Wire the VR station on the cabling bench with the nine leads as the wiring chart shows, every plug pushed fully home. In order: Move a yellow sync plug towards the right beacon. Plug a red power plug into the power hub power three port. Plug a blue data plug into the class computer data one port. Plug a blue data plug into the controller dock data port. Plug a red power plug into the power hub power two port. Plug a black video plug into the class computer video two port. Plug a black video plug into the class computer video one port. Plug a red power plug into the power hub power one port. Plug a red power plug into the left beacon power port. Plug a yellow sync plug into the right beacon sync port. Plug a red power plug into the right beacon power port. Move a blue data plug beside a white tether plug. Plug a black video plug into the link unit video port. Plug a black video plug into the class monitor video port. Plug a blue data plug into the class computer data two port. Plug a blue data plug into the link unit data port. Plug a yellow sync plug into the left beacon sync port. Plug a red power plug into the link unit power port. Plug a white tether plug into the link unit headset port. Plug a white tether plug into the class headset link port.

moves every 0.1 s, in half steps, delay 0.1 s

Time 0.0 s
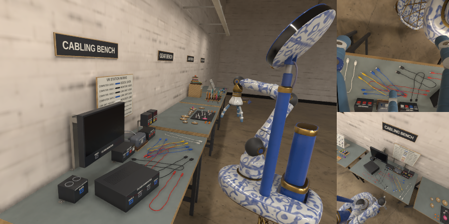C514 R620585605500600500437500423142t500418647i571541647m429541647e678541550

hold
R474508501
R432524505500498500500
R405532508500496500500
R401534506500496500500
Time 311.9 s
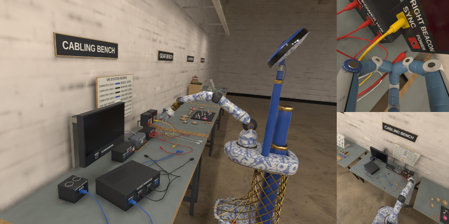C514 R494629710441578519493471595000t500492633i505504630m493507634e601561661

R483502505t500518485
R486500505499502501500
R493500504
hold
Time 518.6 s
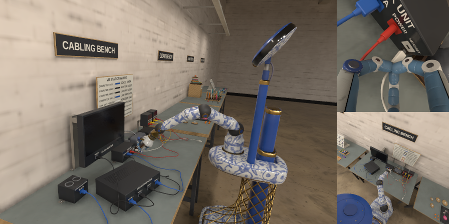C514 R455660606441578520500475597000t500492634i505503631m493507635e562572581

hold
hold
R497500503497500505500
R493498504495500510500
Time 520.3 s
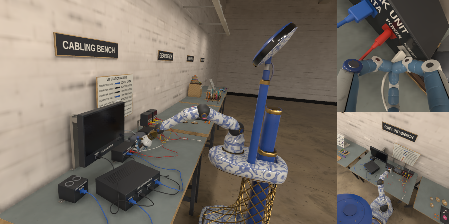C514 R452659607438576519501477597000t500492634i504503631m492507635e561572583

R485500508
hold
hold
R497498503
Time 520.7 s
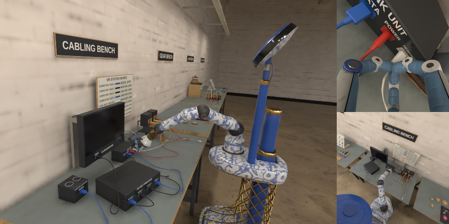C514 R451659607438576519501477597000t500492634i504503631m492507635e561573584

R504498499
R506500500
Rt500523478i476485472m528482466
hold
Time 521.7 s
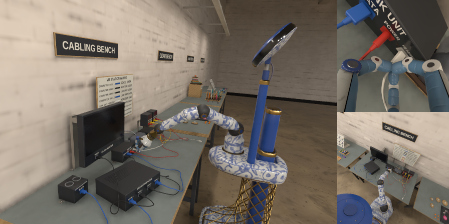C514 R451659608438576519502477597003t500489631i506503629m492506632e561573584

R519476494i511507504m488505501
R533458492500498500500t500496501m494503501
R543450499499486499500m499501501
R548452511500472497500
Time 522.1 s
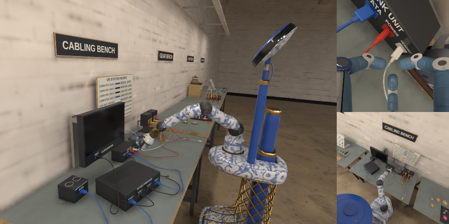C514 R458652606437576516497477597025t500480633i517510633m482510632e566563586

R548454524500466497500
R547456528500464497500
R546460534500462497500
R548464538500460497500
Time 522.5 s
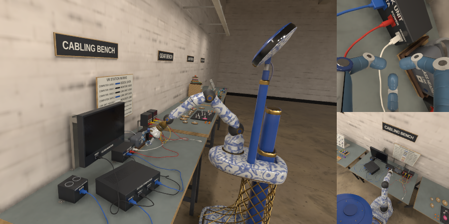C514 R467644611435576502475476594024t500480633i517510633m482510633e572550602

R547468541500460497500
R549472542500460497500
R549478542500460497500
R551484545500462497500
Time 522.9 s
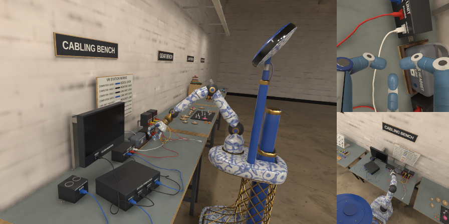C514 R479637620439578483446475580024t500480633i517510633m482510633e584542633

R551488545500462497500e540502574
R551488545499460499500e538504566
R551492545499460499500e535508560
R553494547500462497500e531510555
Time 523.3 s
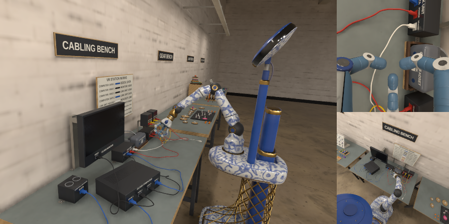C514 R489635629446578469427475564024t500480633i517510633m483510633e591542644

R553496547500462497500e527512548
R551496545500462497500
R551496545501462499500
R553498547501460499500
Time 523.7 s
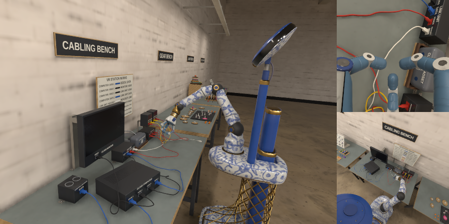C514 R501634638457579456412475541024t500480633i517510633m483510633e597543654

R553498547501460499500
R551498545501462499500
R553500544501462499500
R553500544500462497500
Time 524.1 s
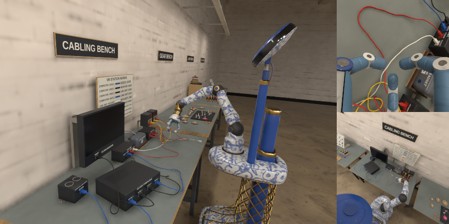C514 R513633647471580448404474514024t500480633i517510633m483510633e601546661

R551500545501462499500
R551502545500462500500
R551502545500462500500
R551504545501462499500
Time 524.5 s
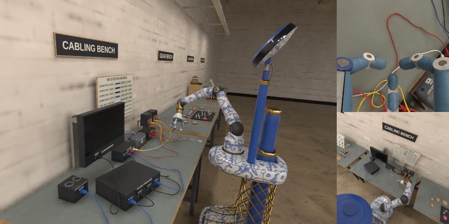C514 R524633657487580442404474486024t500480633i517510633m482510633e603550666

R553504544501462499500
R553506544501462499500
R553506544503462500500
R552508542503462500500
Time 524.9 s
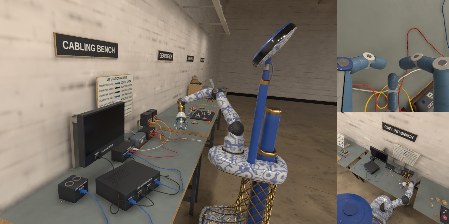C514 R536634666503581442413474459024t500480633i517510633m482510633e604554671

R552510542500462500500
R552510542500462500500
R552514542503462500500
R552516542503462500500
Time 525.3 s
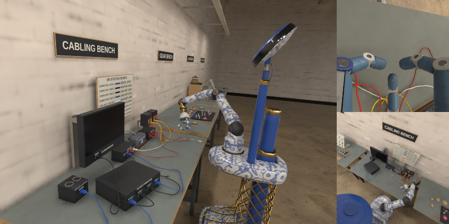C514 R549637677519582447430473433024t500480633i517510633m482510633e605557675

R550520541500462500500
R549526539500462500500e508518517
R548532538501462501500e509516516
R545536535501462501500e506514513
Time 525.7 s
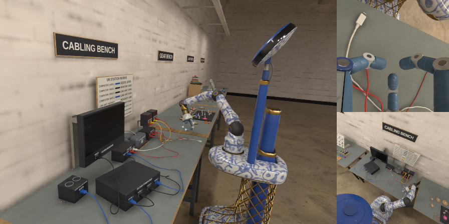C514 R559641685531583453449473418024t500480633i517510633m482510633e606560677

R542540532501462501500e505514512
R540542529501462501500e507512510
R537540523501466501500e505510509
R530536516503470500500e505508506
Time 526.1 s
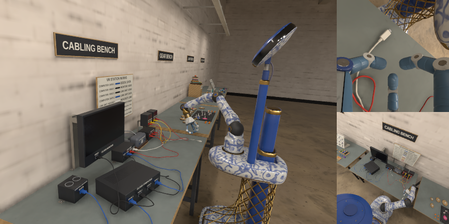C514 R568650692542583464475472407024t500480633i517510633m483510633e608563680

R519530507503480500500e503506506
R510526499501488501500e500504503
R504516496
R501504499500498500500
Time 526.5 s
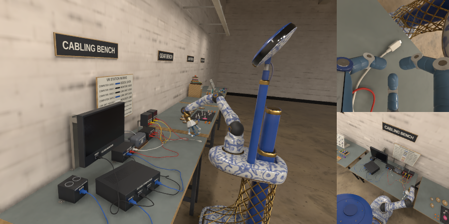C514 R572657693546584470488473405024t500480633i517510633m482510633e608565682

hold
hold
R510510496500504500500
R523522493500508500500
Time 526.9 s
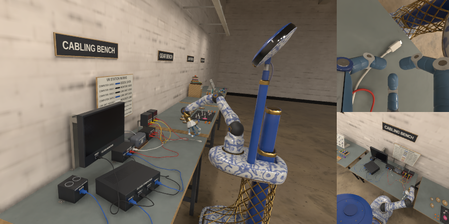C514 R572657693546584470488473405024t500480633i517510633m482510633e608565682

R533528492500510500500
R532530493500510500500
R517528495500506500500
R506524497500504500500
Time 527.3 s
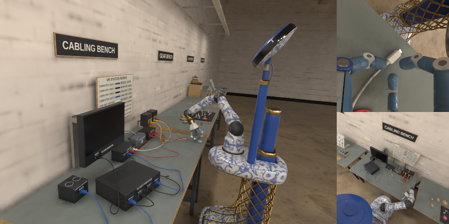C514 R579664692544584467481472406024t500480633i517510633m483510633e612565683

R500518500
R501516501
R500514500
R500510500
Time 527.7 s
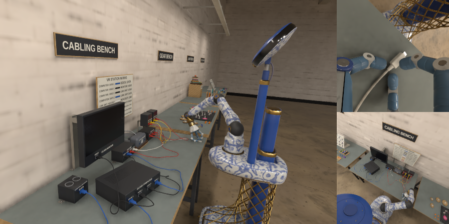C514 R579668692543584466480473406024t500480632i517510633m483511633e612568684

Rm500499500
hold
hold
R500504497t500504501i496497500m503496500
R500502497
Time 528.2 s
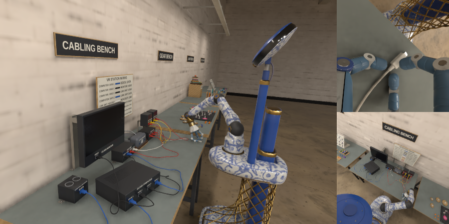C514 R579668692543584467480474406023t500481632i517510633m484511632e612567684

R502502496t500504500i495497499m503497500
Rt500504500i495497499m504497500
R500500497t500504500i496497500
Rt500504500i496498500m504497500
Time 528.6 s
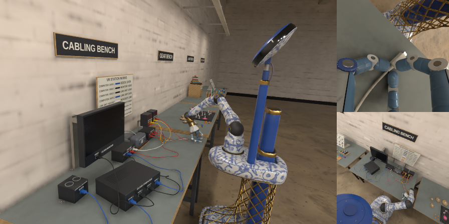C514 R579668691543584467480473406011t500487632i511506632m488507632e612567684

R500500500t500504500i496498500m504497500
Rt500502500i499500500m504498500
R500494500t500501499i498499499m502499499
R500486500t500502498i496497497m504497496
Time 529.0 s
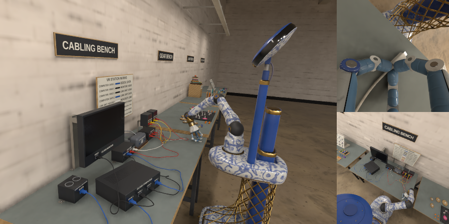C514 R579668691543584466480473406005t500489633i509505633m491506634e612567684

R501478499t500503497i495497496m504497495
R500474500t500504497i496497497m505496495
R500474500t500504498m505497497
R500476500
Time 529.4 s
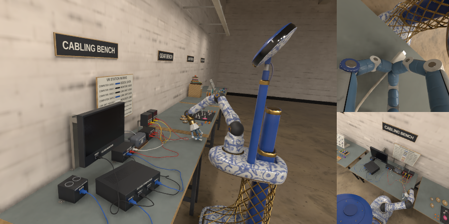C514 R579663691543584467480473406002t500490632i506503630m492506632e612565683

R500486500
Ri497499499
hold
hold
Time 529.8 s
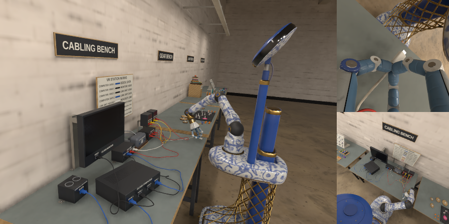C514 R579661691543584466480473406002t500490633i506503630m492506633e613563682

R495482494500504500500t500508495i492496495m510493492
R491466487501510499500t500509494i491495493m511492490
R483468475504522499500i490495493m512492490
R474480465504532499500t500510493i490494492m513491489
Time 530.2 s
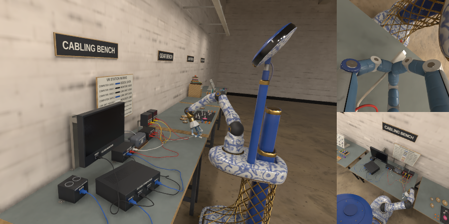C514 R577656689542584465475474407001t500490633i505503630m492506633e613561680

R470486460503536497500t500511492m514491488
R468488459503536497500i489493491e502490493
R468490459503536497500t500512491i488493490m515490486
R468492459501538499500i487493490
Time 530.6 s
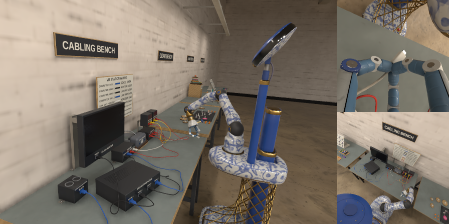C514 R571653680533585458450478416001t500490633i505503630m492506633e613557677

R467492457501538499500t500513490i487492489m516489485
R468492456502536496500i486492488m517489484
R470492457502536496500t500514490
R470492457500536497500t500514489i485491487m518488483
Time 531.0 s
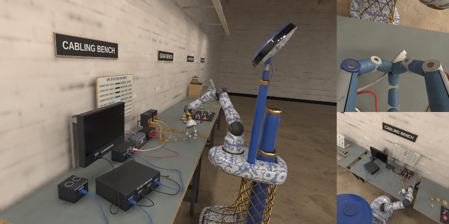C514 R562651669521585451426482436001t500491633i505503630m492506633e612553673

R468492459500536497500
R465494458502538496500t500515488i484490485m519487481
R465494458502538496500
R465494461500536497500t500517487i483490484m521487480
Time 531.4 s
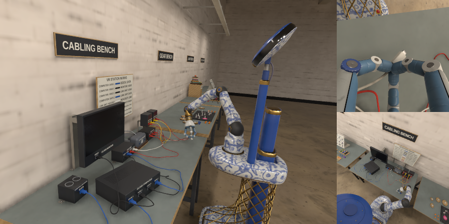C514 R556650660511585448412485456000t500491633i504503630m492506633e611550670

R462496464500536497500t500517486i482490483m521486479
R461496465500536497500
R459496467500536497500t500518485i481489481m522485477
R458498468499536496500i480488480m523485476
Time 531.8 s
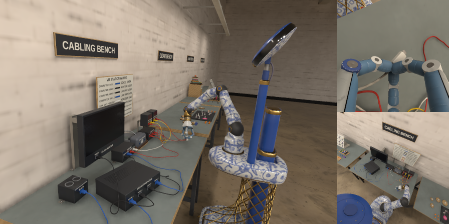C514 R547649652499585448403488481000t500491633i504503631m492506633e610547666

R456500469499536496500t500519484i480488479m523485475
R453498472500538497500m524485474
R453498475499538499500t500520483i479487478m524484473
R453500478497536497500t500520482i478487477m525484472
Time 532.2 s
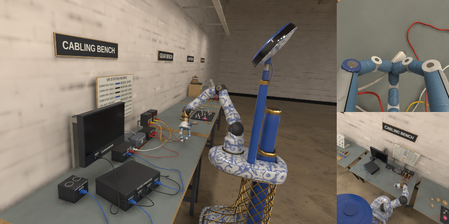C514 R535649645486585449401492513000t500491633i505503631m492506634e606545661

R450502480497536497500
R449504482497536497500t500521481i477487475m526483470
R448504484499536499500
R448504487499538499500t500522480i476486474m527483469
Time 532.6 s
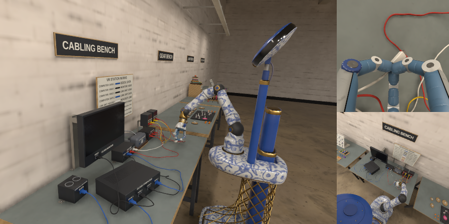C514 R525650641477585452407495536000t500491633i504503631m492506634e602545659

R448504490497538497500
R448504493497536497500t500523479i476486472m528482467
R448506496497536497500t500523478i475485471m528482466
R448506496497536500500
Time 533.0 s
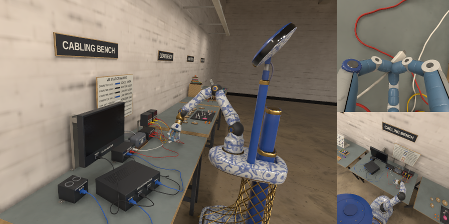C514 R513651639467585458421499561000t500491634i504503631m492506634e597545656

R446506497497536500500
R448508499499536499500
R446508497497536500500
R446506497497538500500
